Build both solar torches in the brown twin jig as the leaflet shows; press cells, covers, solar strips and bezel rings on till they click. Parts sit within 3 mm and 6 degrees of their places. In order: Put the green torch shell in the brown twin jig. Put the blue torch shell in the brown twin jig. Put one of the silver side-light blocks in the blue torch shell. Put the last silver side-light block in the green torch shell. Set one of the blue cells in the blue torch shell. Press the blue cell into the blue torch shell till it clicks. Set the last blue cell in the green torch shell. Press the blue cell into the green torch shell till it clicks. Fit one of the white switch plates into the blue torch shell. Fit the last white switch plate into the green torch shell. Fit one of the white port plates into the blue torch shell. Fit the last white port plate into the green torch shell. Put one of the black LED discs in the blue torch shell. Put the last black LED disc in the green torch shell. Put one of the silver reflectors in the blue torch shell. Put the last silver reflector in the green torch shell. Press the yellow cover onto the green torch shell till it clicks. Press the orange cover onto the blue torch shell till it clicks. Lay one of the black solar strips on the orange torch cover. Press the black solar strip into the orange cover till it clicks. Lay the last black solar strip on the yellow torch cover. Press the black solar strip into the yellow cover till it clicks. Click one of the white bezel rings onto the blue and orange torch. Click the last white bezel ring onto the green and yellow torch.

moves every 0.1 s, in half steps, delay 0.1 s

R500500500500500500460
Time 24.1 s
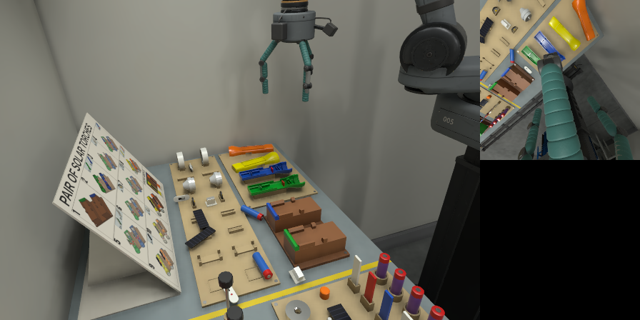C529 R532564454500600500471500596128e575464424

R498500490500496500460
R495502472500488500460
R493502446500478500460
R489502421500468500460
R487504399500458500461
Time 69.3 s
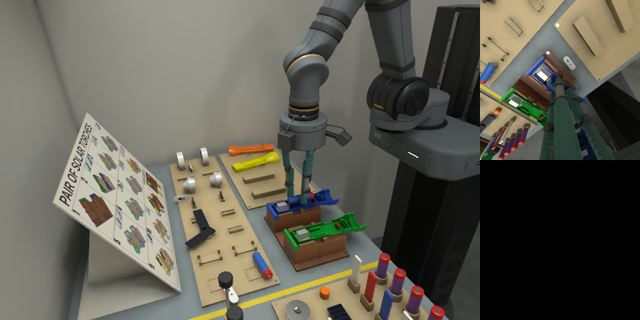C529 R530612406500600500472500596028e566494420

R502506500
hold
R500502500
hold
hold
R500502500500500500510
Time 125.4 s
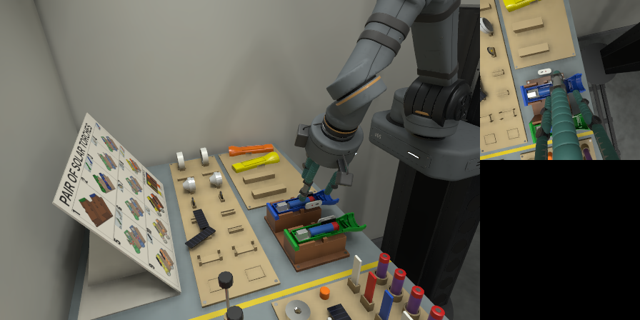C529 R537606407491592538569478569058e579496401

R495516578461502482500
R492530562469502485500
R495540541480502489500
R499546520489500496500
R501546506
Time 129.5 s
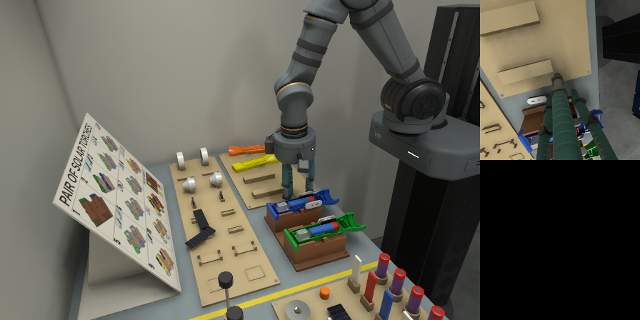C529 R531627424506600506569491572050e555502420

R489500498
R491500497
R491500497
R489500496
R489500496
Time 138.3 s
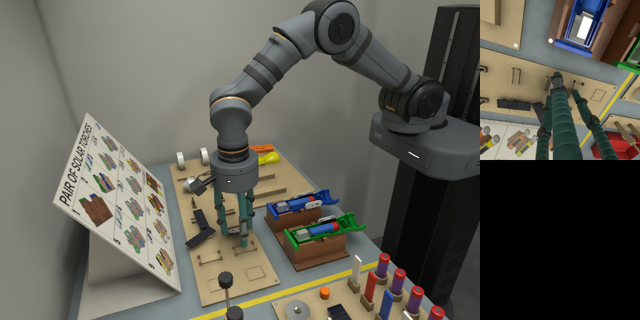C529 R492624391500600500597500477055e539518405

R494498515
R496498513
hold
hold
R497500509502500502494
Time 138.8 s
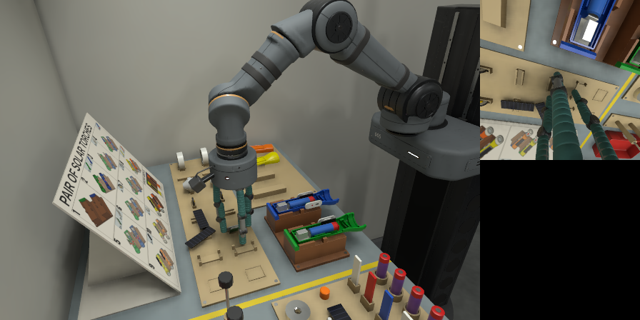C529 R492624392500600499597499477055e539518407

hold
hold
R497500507
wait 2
R497494507
R497484507
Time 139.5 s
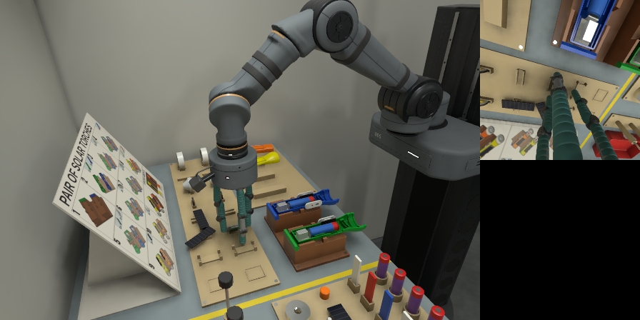C529 R492624392500600499597500477054e539518407

R500466502500498500500
R506450497500492500500
R513450496504478499500
R524462496506462499500
R531476493506446499500
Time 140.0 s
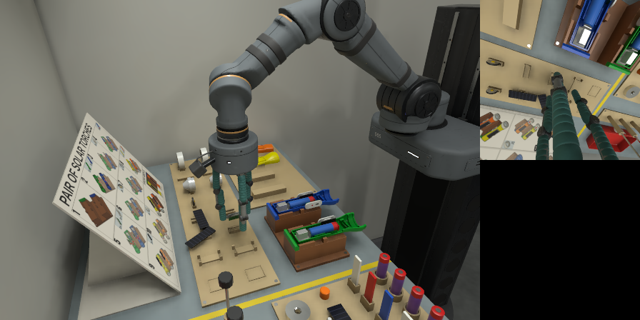C529 R493614393499600501599501485054e543513408

R537488490508438497500
R539494490510434496500
R539494490508432499500
R539492492508432497500
R541492491509434494500
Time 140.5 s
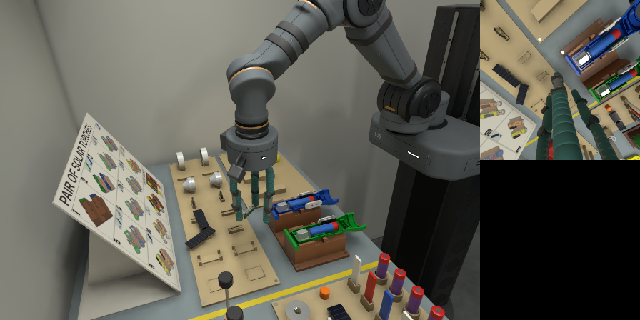C529 R502610390498600507591499542054e551507405

R539494490509434494500
R539494490509434492500
R541494491509434492500
R539494492511434492500
R539492492511434490500
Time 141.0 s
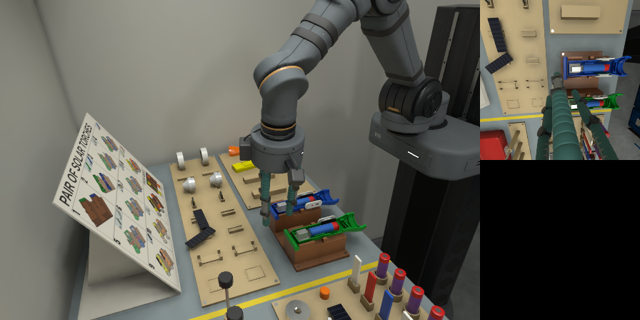C529 R513608388497599514547490588054e558503402

R539492492511434490500
R539494492510434488500
R539494490510436488500
R539494490512436488500
R539492492512434486500
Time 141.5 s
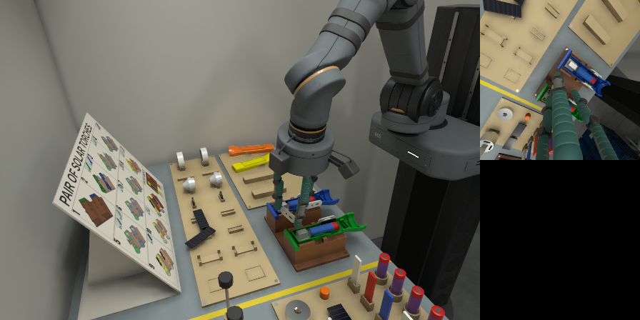C529 R524606385495598521485479596054e565500399

R539492492512434484500
R539492492512436484500
R539494492512436484500
R539494490511436482500e526500484
R539496490513440482500
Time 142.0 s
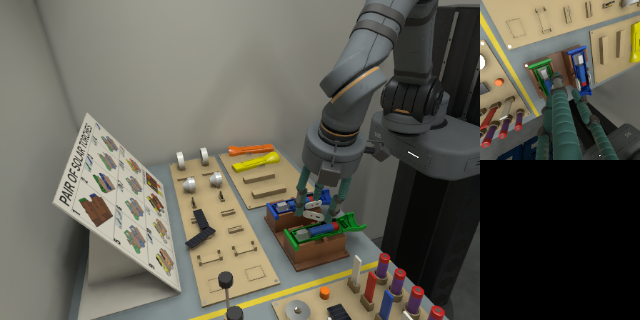C529 R534604383493596528428476565054e572498397

R537500490512444484500
R527514494510454488500
R518524497507468491500
R510528496503484493500
R504524499
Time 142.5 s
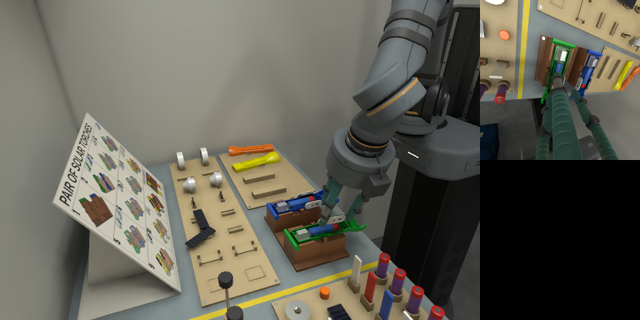C529 R543606381491594534404483523054e576499392

R502514502498500500500
R500504500
hold
hold
hold
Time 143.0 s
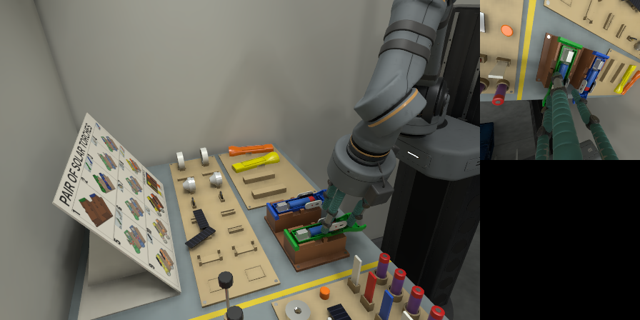C529 R543610381491594533404484521054e575500391

R500502498502498500500
R500504498
R500506498502500500500
R500508498502500500500
R500508500
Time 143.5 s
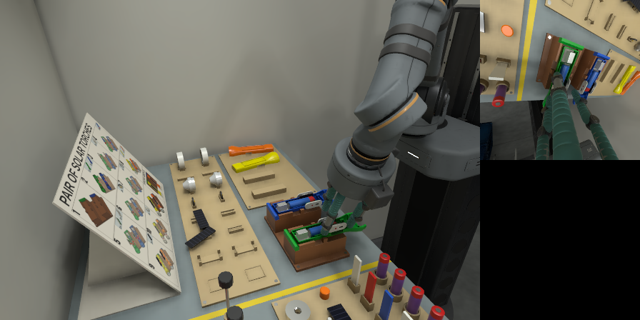C529 R543611380491594534403484520054e575501389

R500506500
hold
R500500500500500500500
hold
hold
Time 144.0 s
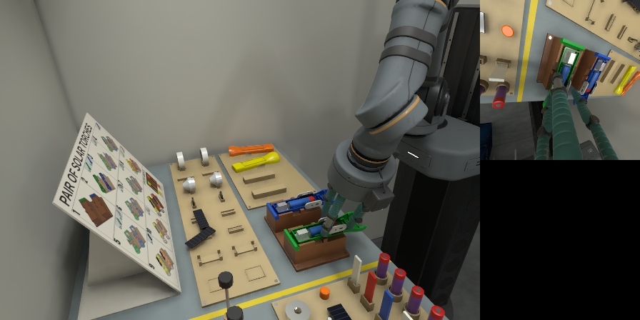C529 R543611380491594534403483520054e575501389

hold
hold
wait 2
R500498502
R500494502
R500492500
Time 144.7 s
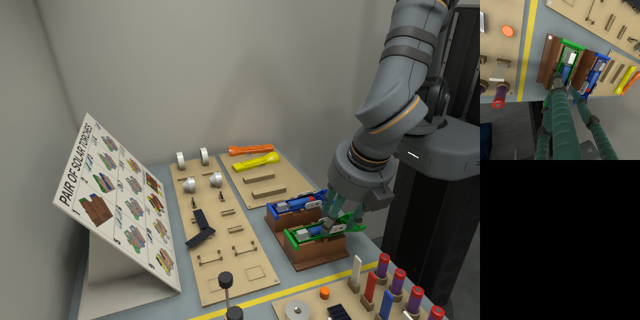C529 R543611380491593534403483520054e575501389

R500492500
R500496500
hold
hold
hold
R502504498500498498500
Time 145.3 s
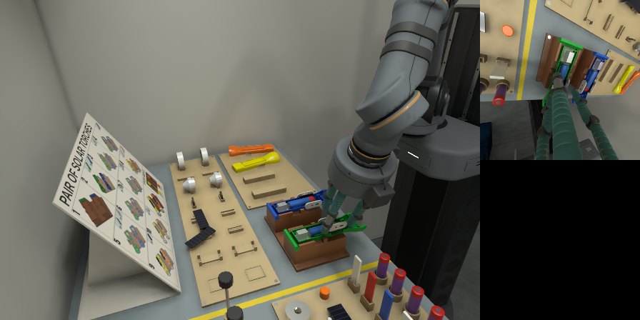C529 R543610380491593534403483520054e575501390

R502506498
R500508500
R500508502
R500506500
R500504500
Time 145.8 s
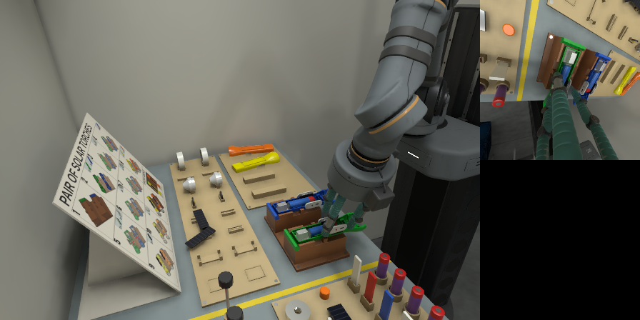C529 R544611380492594534403484519054e575501389

R500504500
hold
hold
R500500500500500500510
R500500500500500500508
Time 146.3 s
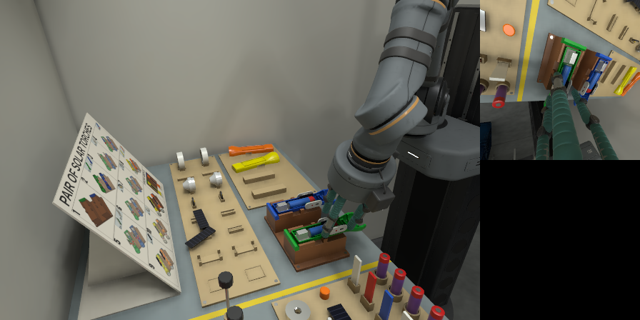C529 R544612380491594534403484519054e574501389

hold
hold
hold
hold
R500492498
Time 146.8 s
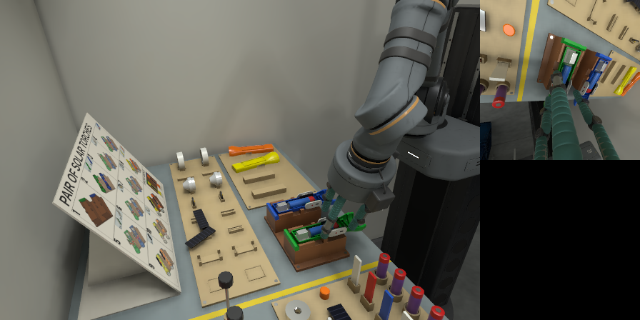C529 R544612380491594534403484519062e575501389

R499480496
R494468499500502500500
R484462511498506500460
R458472531494510501460
R436488553490514500460
